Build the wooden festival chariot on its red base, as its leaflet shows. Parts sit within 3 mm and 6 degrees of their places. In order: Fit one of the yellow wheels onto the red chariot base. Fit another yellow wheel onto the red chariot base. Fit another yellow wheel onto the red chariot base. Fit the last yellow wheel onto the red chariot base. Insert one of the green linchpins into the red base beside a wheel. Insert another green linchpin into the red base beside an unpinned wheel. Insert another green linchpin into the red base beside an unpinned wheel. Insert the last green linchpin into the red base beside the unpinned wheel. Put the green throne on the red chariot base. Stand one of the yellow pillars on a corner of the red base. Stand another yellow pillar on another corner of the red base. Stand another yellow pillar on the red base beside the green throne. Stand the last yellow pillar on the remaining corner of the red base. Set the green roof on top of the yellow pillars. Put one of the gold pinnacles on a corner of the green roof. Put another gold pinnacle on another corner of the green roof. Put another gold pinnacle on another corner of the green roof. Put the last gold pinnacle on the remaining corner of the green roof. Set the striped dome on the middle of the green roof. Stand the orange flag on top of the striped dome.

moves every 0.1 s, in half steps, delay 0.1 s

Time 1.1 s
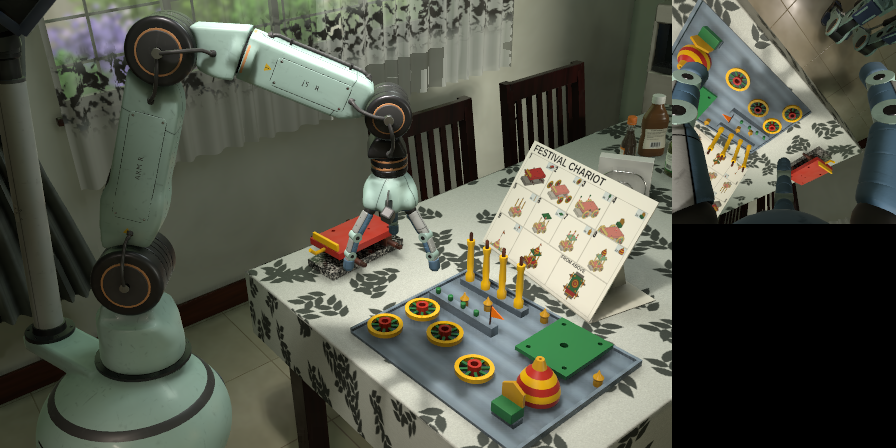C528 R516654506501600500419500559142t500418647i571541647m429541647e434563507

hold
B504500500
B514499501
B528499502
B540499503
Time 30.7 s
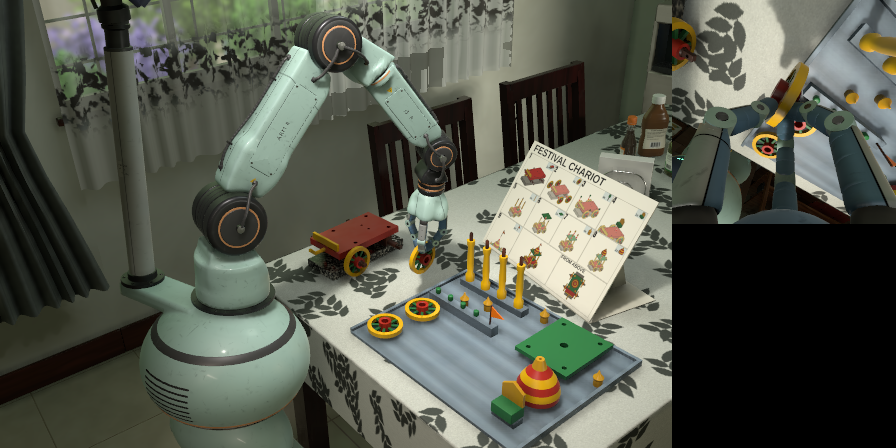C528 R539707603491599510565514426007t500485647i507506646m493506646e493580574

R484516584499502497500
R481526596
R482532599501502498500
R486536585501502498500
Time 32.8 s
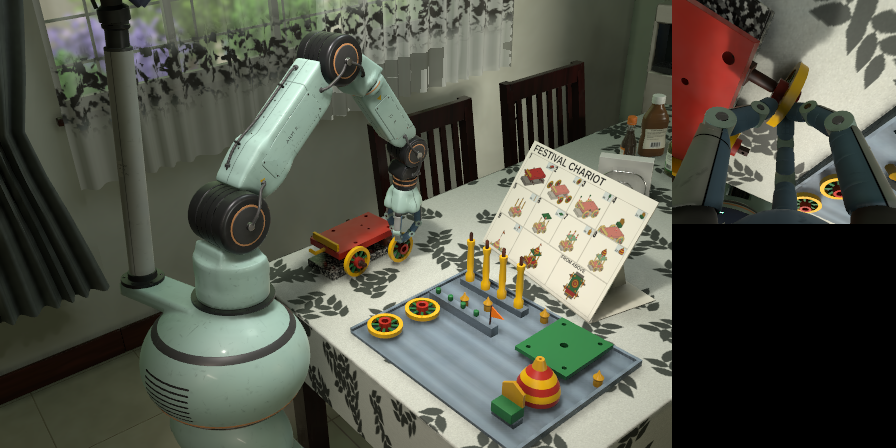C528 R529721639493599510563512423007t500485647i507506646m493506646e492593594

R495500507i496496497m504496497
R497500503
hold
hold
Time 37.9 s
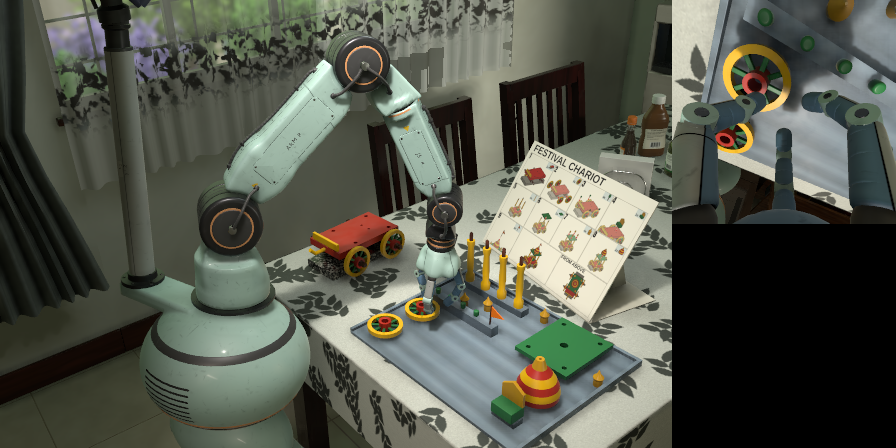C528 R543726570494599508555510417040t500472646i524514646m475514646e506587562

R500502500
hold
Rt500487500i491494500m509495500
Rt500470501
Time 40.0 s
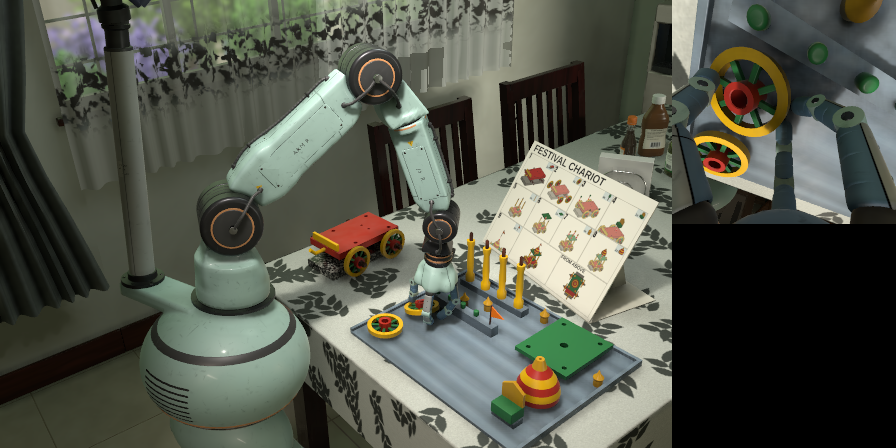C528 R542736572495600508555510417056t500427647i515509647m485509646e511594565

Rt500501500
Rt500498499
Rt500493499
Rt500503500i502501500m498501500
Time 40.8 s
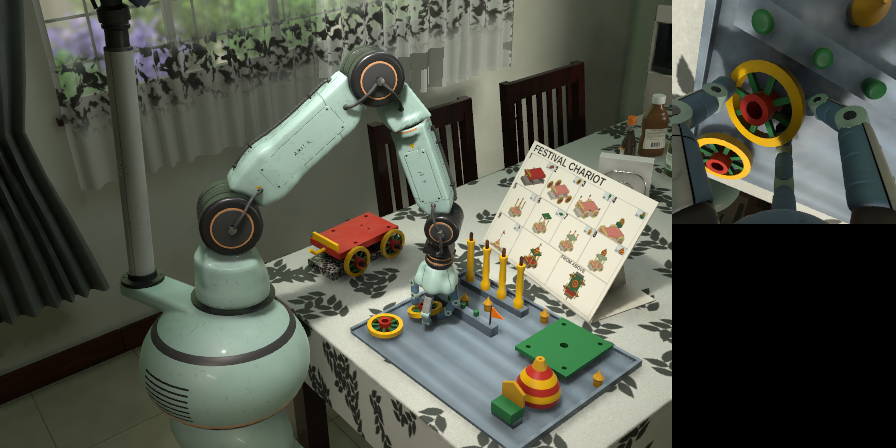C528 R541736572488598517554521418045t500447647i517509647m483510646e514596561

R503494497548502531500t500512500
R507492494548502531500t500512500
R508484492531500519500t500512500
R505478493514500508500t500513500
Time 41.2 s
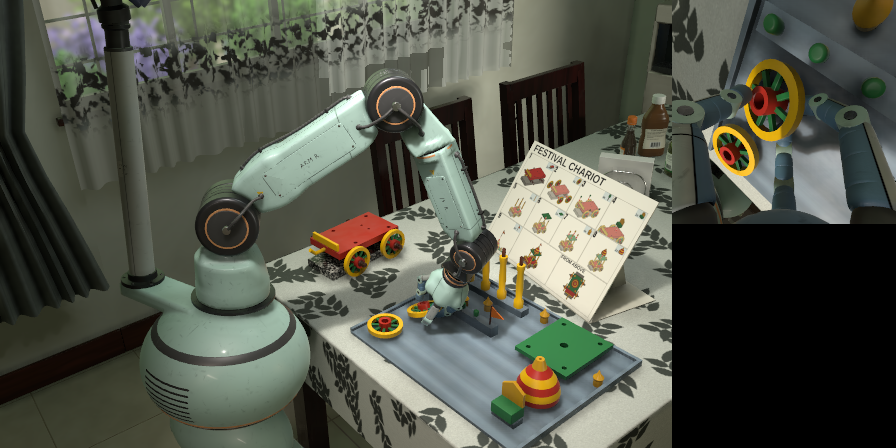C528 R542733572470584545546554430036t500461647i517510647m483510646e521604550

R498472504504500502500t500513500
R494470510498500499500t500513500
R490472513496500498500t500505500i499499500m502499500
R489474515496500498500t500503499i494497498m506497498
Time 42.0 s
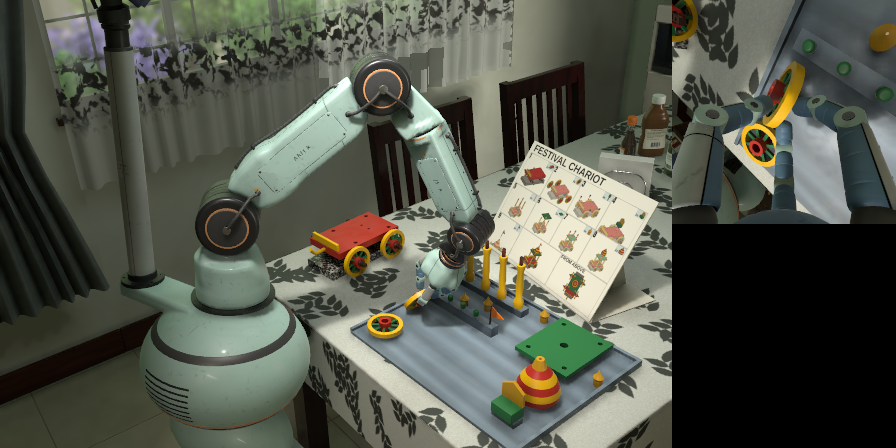C528 R539723576471585544546553429018t500481646i513508645m486508645e515595553

R500500500t500500501
hold
hold
Rt500502500i498499500m501499501
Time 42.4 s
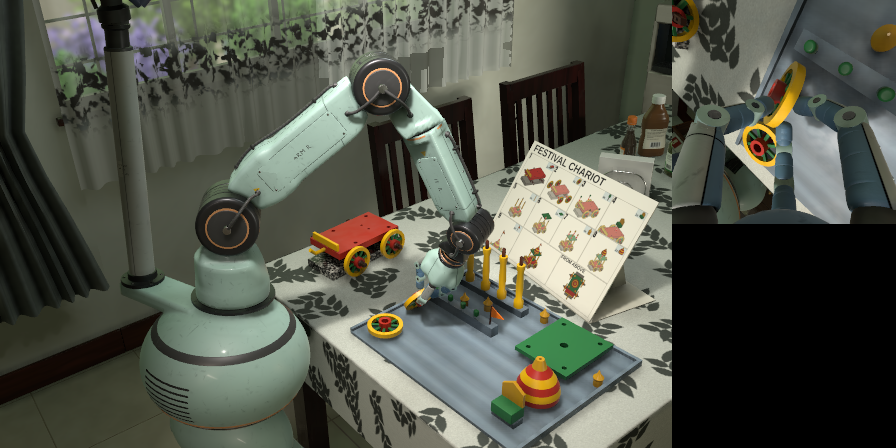C528 R539723576471585544546553429022t500481647i516510647m484510646e515595553

Rt500505500i496497500m503498501
Rt500505500i495497500m504498500
Rt500505500i495497500m505497500
Rt500500499i499499500m505497500
Rt500500499m505496499
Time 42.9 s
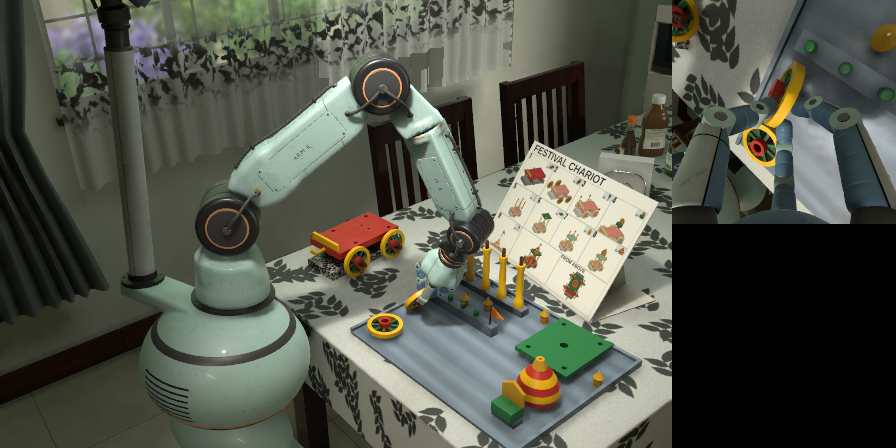C528 R539723576471585544546553429014t500485647i512508647m487508647e515595553

Rm504497499
Rt500506498i494496497m503497497
Rt500509497i491494495m505496496
R500492500i492494496
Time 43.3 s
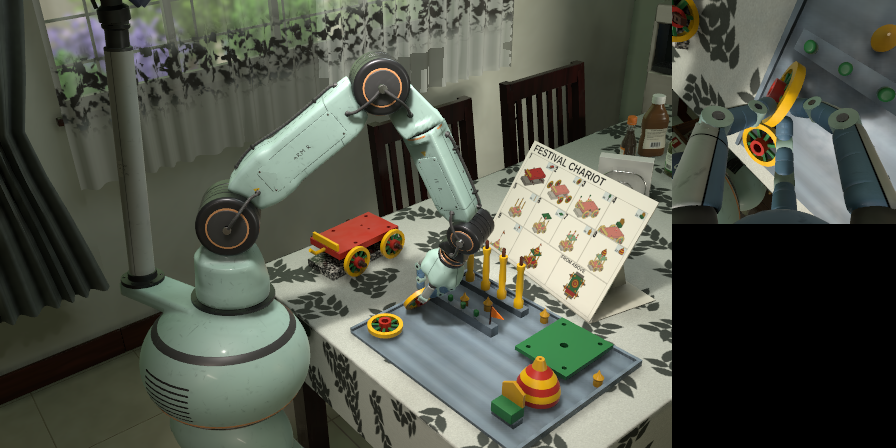C528 R539723576471585544546553429011t500484647i510507646m491506647e515595553

R500482500497500497500i496495497
R499472502487500490500i499495499
R498464506475500483500m502495498
R497464507467500480500
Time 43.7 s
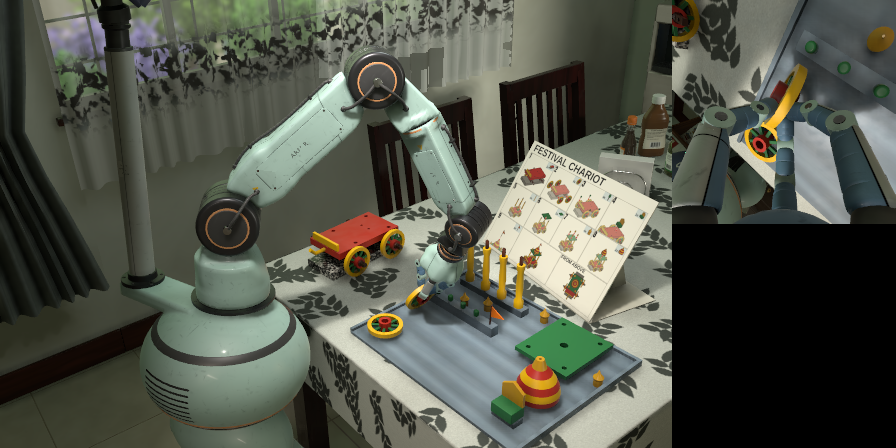C528 R539719576475589538549546426008t500485647i508506645m492507645e508588556

R495470507465498479500i496496497m504496497
R496480505473498482500
R498486504481500488500
R499492502490500494500
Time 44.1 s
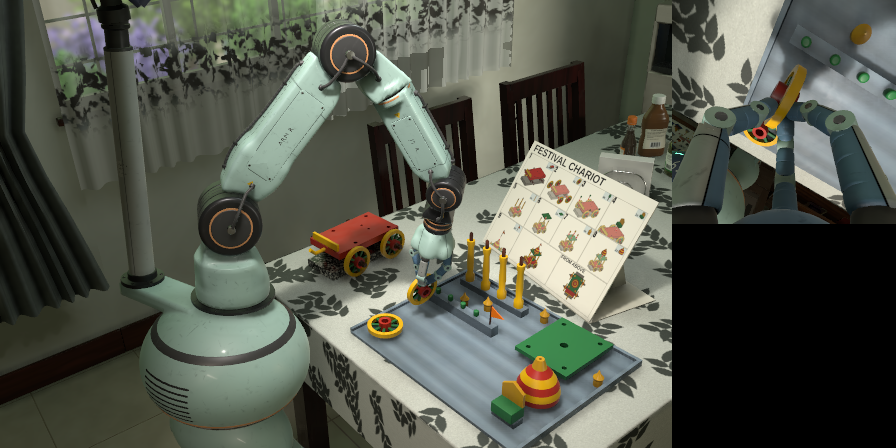C528 R538714577488598518554521418007t500485647i507507645m493507645e498580562

hold
R500500500498500499500
hold
hold
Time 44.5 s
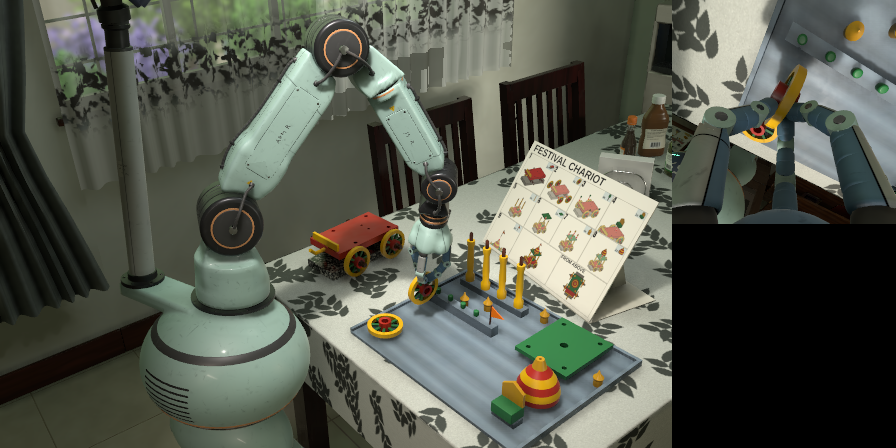C528 R539713577491599514554517418007t500485647i507507645m493507645e497579562

R500486500
R500470500500498500500
R495446507501492498500
R488432519501482498500
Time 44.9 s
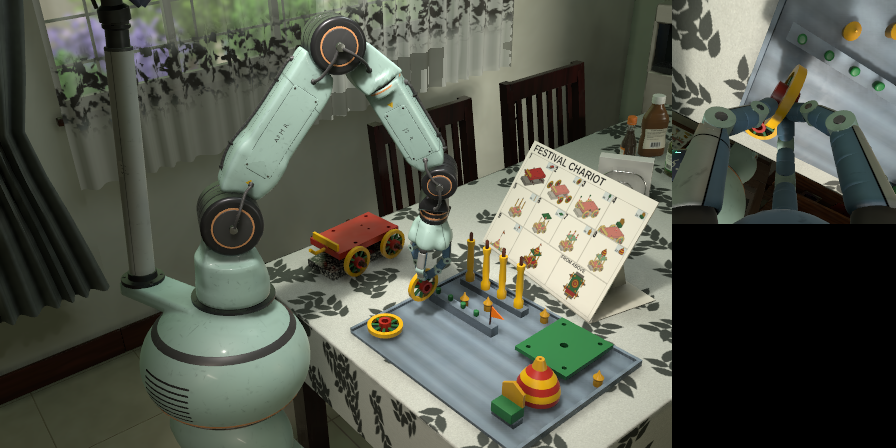C528 R538708577491599514555517418007t500485647i507507645m493507645e492576561

R471438538500462496500
R456458558500442494500
R447480569500432494500
R443494574501426492500
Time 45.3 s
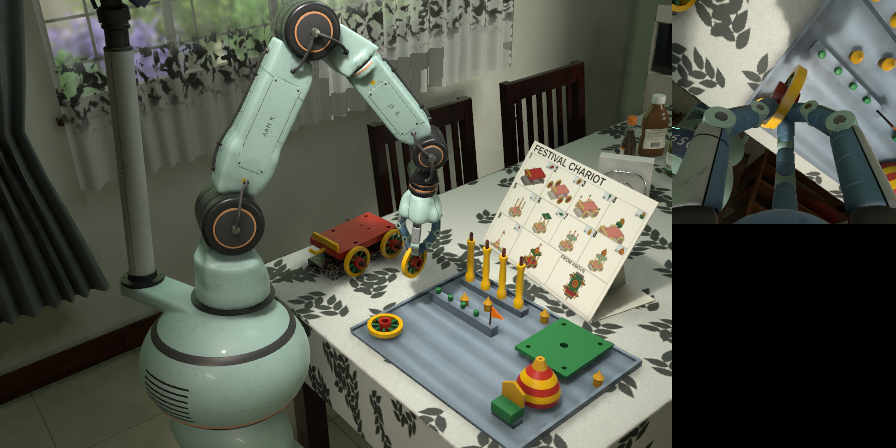C528 R531697587491599511580514441007t500485647i507507645m493507645e481570564

R443500574501424492500
R443500574501424492500
R443500574501424492500
R442500576500424494500
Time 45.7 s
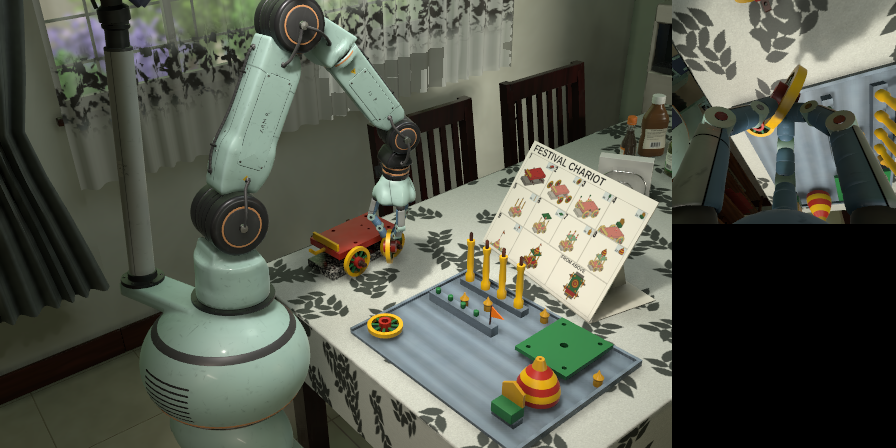C528 R518697603493600506600507495007t500485647i507507645m493507645e474569570

R442500577500424494500
R442500576500424494500
R443500574500424496500
R443500574499424497500
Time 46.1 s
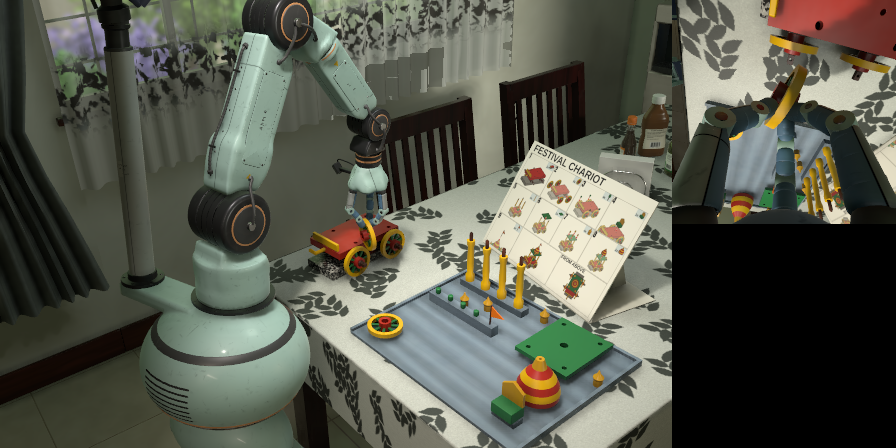C528 R506697620497600502586502551007t500485647i507507645m493507645e469570577

R440500575496422498500
R440500577496422498500
R442500576498426499500
R442500576496426500500
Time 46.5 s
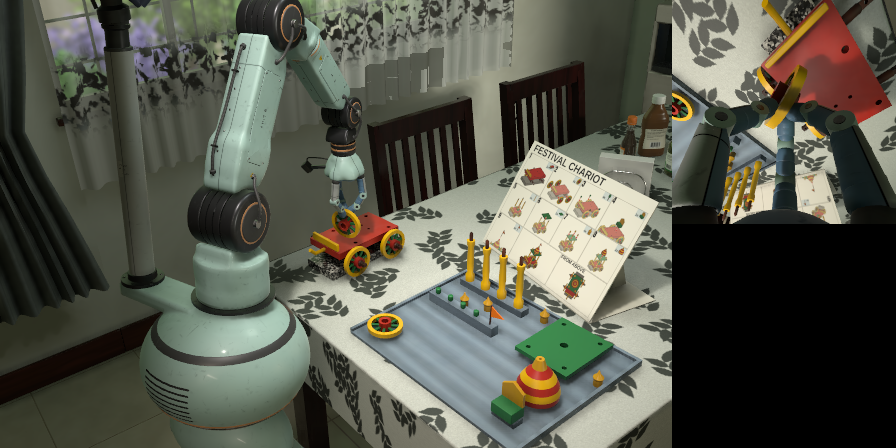C528 R492697636499600497543503590007t500485647i507507645m493507645e465573585

R443500574496424500500
R442500576496422500500
R443502574494424500500
R443506574494426500500
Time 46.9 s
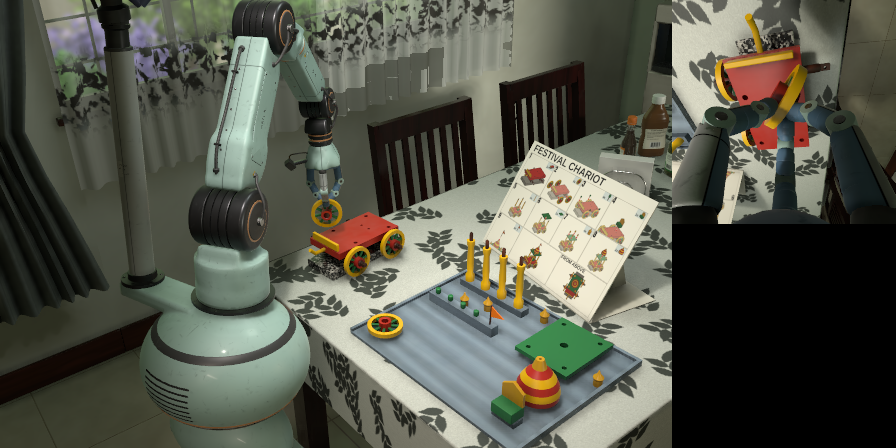C528 R480697653503600493486507599007t500485647i507507645m493507645e460578596

R447520569496432500500
R454538559496440500500
R469556539497460501500
R485566520499480502500
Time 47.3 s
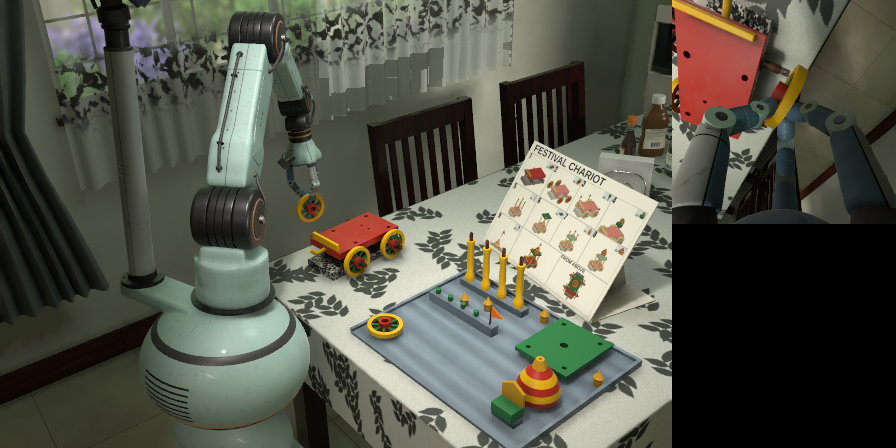C528 R469702666507599491442512580007t500485647i507507645m493507645e456586607

R495568507500492500500
R499564502
R500550500
R501532498
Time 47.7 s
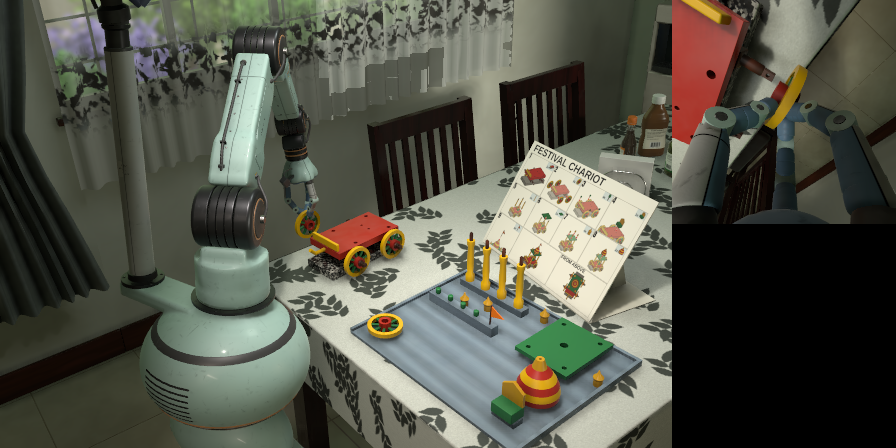C528 R468717668508599491437512577007t500485647i507507645m493507645e456594614

R501516498502500501500
hold
R500500500
hold
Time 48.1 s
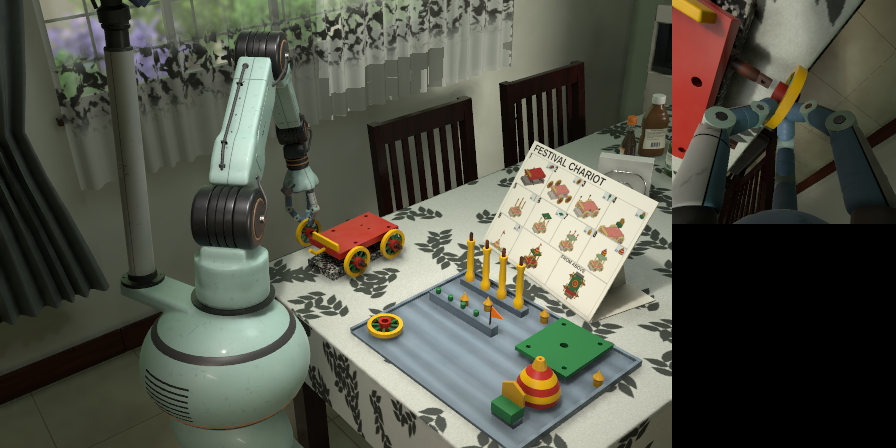C528 R468720668507599491437511577007t500485647i507507645m493507645e457595614

hold
R500504494498500499500
R503506488497502497500
R506506485
R510502487
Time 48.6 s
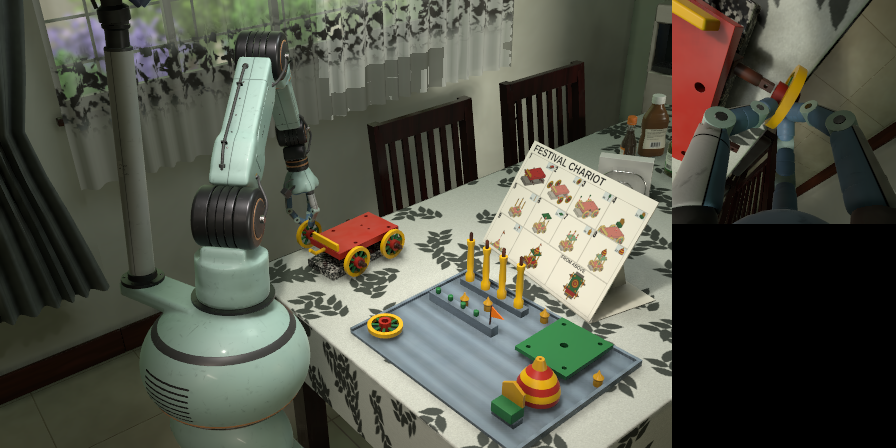C528 R469721666509599490438513577007t500485647i507507645m493507645e457595614

R512500488
R512500488
R511500485
R511500485
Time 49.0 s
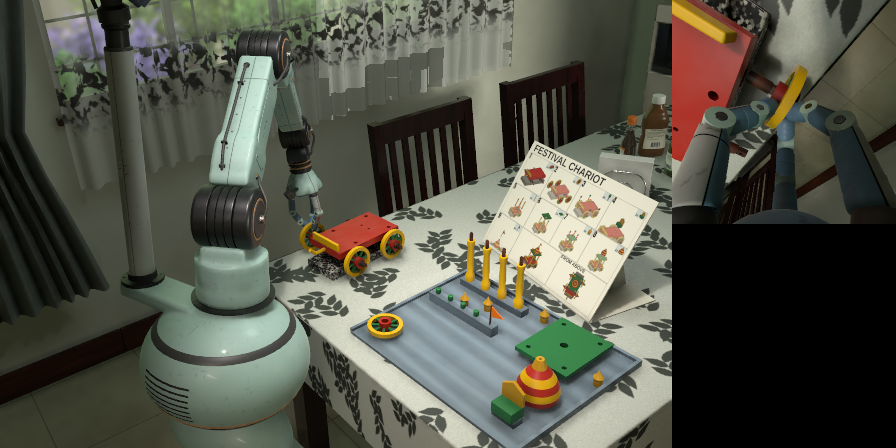C528 R471721663509599490438513577007t500485647i507507645m493507645e458594613

R509500489
R506500492
hold
hold
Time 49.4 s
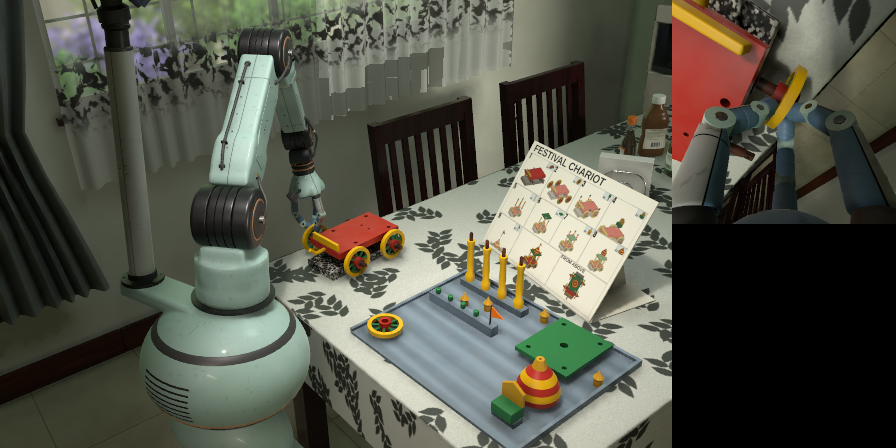C528 R472721661509599490438513577007t500485647i507507645m493507645e459593612

hold
Rt500506498i498496499m502496499
Rt500501498i504500500m497500500
Rt500495499i510503501m490503501
Rt500494499i512504501m489504501
Rt500494500i512504502m488504502
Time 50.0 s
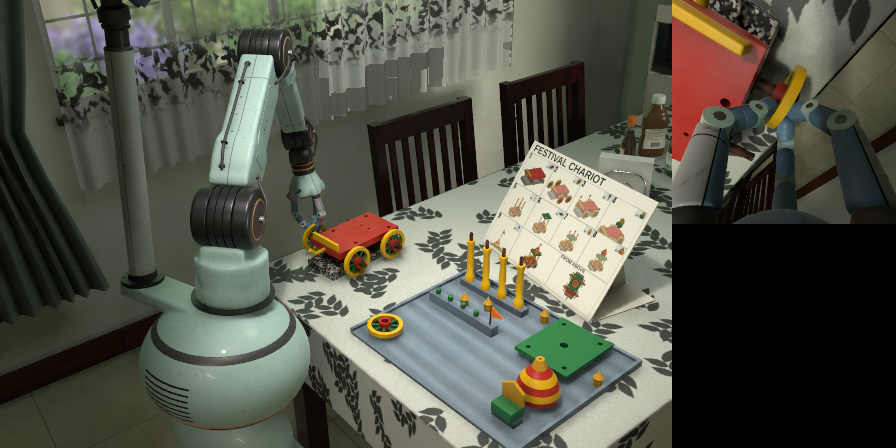C528 R472721661509599490438513577015t500482646i512508645m488508645e459593612

Ri506503501m494503501
Rt500499501i502501501m498501501
hold
R500500500496500498500i499500500
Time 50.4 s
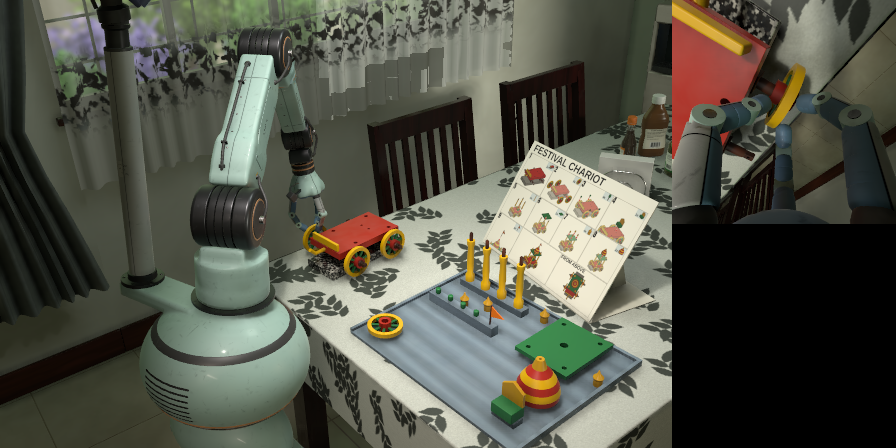C528 R472721661509599490438513577029t500478647i520511647m480511647e459593612

R499498502492498494500
R497496501485498489500
R498494499481500483500
R502496496483500484500
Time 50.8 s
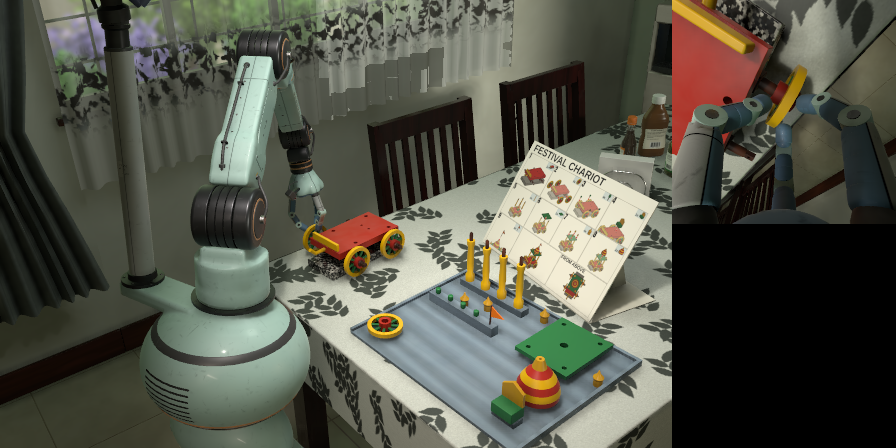C528 R472720661514597482438523575028t500478647i519511647m481511647e456596615

R506498490489500491500
R512498488493500495500
R513500484
R511502485497500497500
